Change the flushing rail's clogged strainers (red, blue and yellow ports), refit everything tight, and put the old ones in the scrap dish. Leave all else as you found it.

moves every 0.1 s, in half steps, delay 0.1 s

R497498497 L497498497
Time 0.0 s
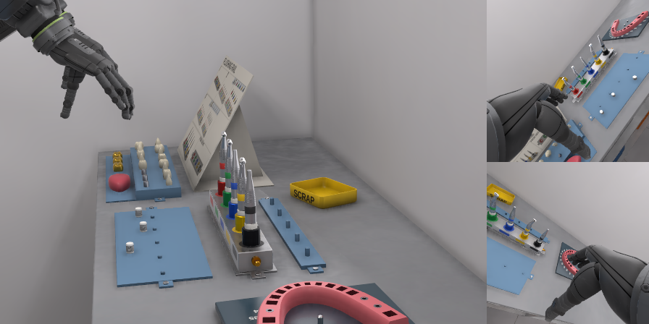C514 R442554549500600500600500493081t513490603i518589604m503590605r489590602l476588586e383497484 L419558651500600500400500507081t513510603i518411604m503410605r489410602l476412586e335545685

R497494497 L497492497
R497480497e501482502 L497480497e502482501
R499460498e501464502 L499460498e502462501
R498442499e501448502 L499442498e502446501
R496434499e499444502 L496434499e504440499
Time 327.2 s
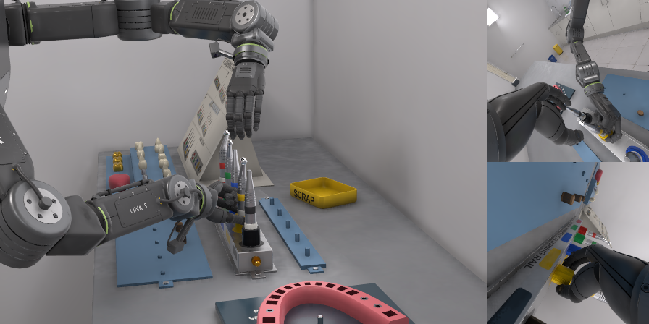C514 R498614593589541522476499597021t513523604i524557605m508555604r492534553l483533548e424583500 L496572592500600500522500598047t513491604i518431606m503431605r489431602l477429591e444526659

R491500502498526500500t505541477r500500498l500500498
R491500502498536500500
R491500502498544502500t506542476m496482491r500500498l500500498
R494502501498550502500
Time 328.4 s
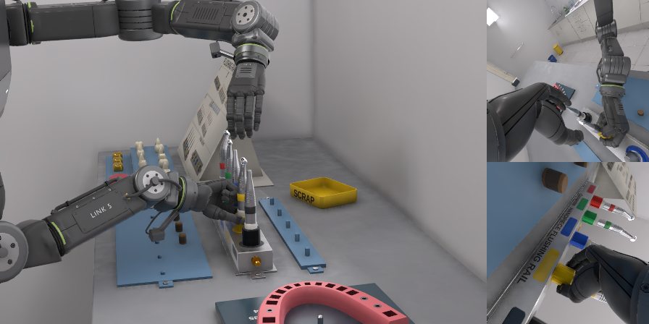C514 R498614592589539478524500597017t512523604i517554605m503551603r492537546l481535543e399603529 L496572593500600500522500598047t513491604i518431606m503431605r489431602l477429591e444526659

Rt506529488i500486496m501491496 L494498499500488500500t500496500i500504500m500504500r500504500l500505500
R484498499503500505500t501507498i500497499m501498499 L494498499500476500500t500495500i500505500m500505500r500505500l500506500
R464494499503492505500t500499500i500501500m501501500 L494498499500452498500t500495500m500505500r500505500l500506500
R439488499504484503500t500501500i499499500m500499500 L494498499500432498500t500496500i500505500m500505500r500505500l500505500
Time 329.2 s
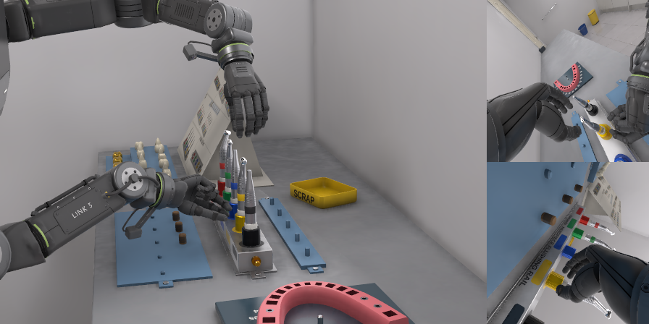C514 R485611591591541492509500600021t512521604i517556605m503553604r492536547l482535543e396601518 L495572593501600501466499594031t513482604i518439606m503438605r489439602l477437591e441519669

R463466379499464508500t500486500i501517500m501517501r500498505l500499504 L500500498498394500500i500499500e483386458
R475466367498466510500t500484501i502519501m502520502r500497504l500499503 L500500500498406500500e489426461
R480464362498468510500t500483501i501519501m501520501r500498504l501498505 L498498500496424499500e498472475
R482464367498468510500t500482499i501515499m501520500r500500503l501499503 L496496501498444500500e504502491
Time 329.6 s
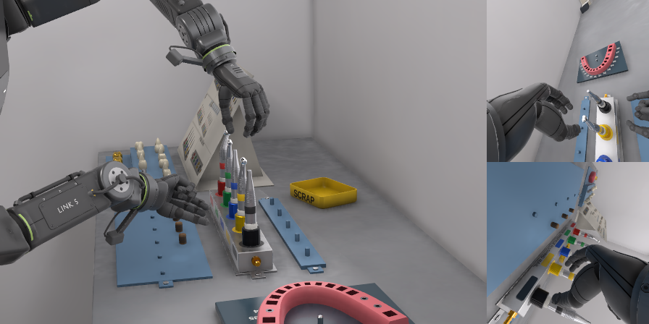C514 R478606573589544510489501599057t512505605i519576606m505572605r492534552l481534546e400585489 L496572592500600501420499560029t513481604i518440605m503440605r489439602l477437591e438501665

R485466381499472508500i501510498l501499503 L485498503498460498500e504512503
R488470398499476506500r500500502 L473500505500472500500e501510508
R492474413499480506500m500503500 L458500507500476500500
R492478423499484504500l500500501 L438500507500472500500
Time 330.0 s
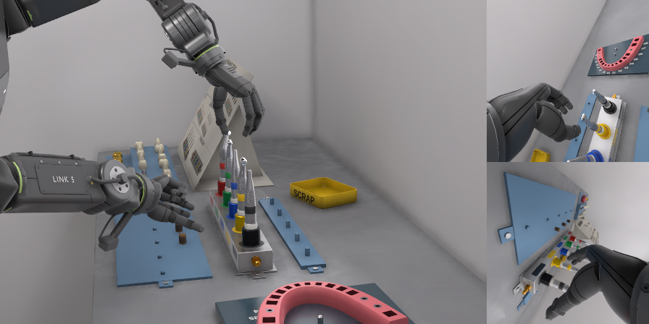C514 R476601555584548524473500596081t512490603i520589604m505589605r492534555l482532549e405553468 L494572593500600500408500540030t513482604i518440605m503440605r489439602l477437591e438501664

R492482433499490504500 L421504510500464500500
R490490455499494504500 L409508510500458500500
R490496478 L408518512500456500500
L423542512500454500500e510504479
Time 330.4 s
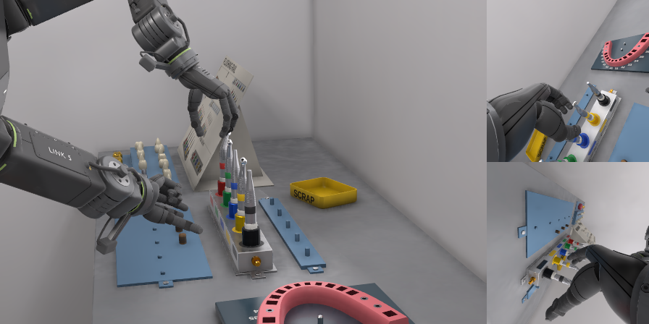C514 R475598546582550529467500594081t512490603i520589604m505590605r492534555l482532550e407535465 L481573594500600500402500521030t513482604i518440605m503440605r489439602l477437591e437499666

L440568515500454500500e520524469
L457594514500454500500e530548461
L467610516500454500500e534566457
L473618515500454500500e534570447
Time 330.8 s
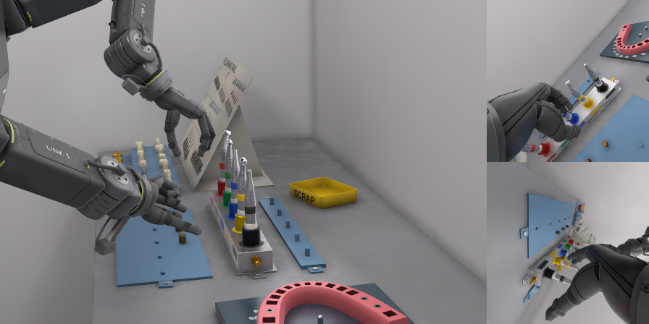C514 R475599545581550529466500594081t512490603i520589604m505590605r492534555l482532550e406535464 L472584596500600500400500495030t513482604i518440605m503440605r489439602l477437591e439502662

L475618516500456500500e530574447
L475612514500458500500e525578454
L477600514500462500500e519578463
L482580511500468500500e512564468
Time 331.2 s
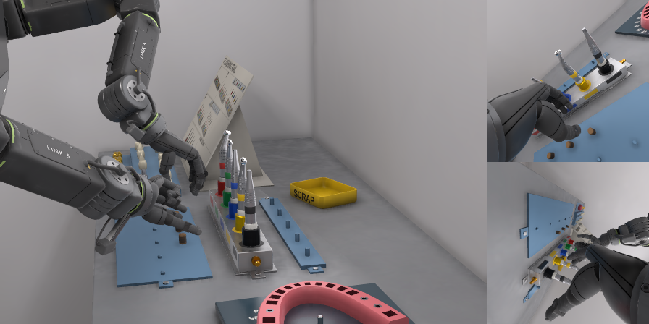C514 R475599545581550529466500594081t512490603i520589604m505590605r492534555l482532550e406535465 L468603598500600500404500471030t513482604i518440605m503440605r489439602l477437591e444514654

L486558510500476500500e508550481
L491532506
hold
L497504504
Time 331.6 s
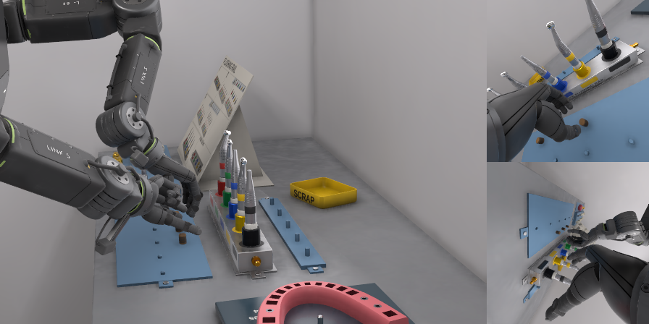C514 R475599545581550529466500594081t512490603i520589604m505590605r492534555l482532550e406535464 L467613600500600500409500459030t513482604i518440605m503440605r489439602l477437591e445523650

L498500502
hold
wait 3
L502500502
hold
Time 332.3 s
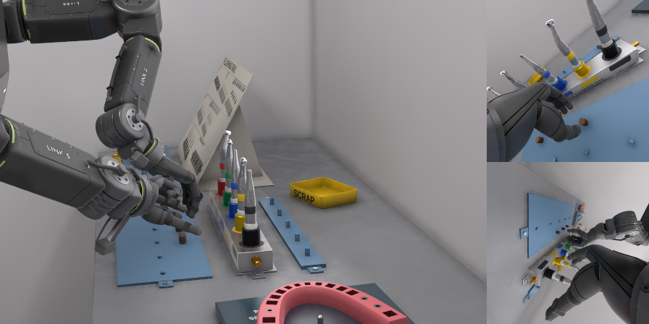C514 R475599545581550529466500594081t512490603i520589604m505590605r492534555l482532550e406535465 L467613600500600500409500458030t513482604i518440605m503440605r489439602l477437591e445523650

hold
L500500502
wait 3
L497498506 B500500498
L496498509500498500500 B500500495
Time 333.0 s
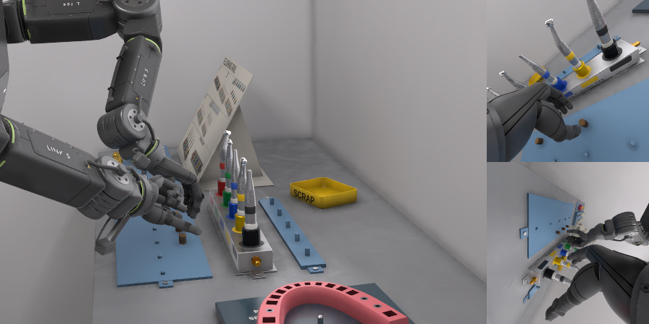C514 R475599545581550529466500594081t512490603i520589604m505590605r492534555l482532550e406535465 L467613600500600500409500458030t513482604i518440605m503440605r489439602l477437591e445524650

L496498513500496500500 B500500492
L497498518500494500500 B500500490
L496500522500494500500 B500501488
L496500526500494500500 B499501486
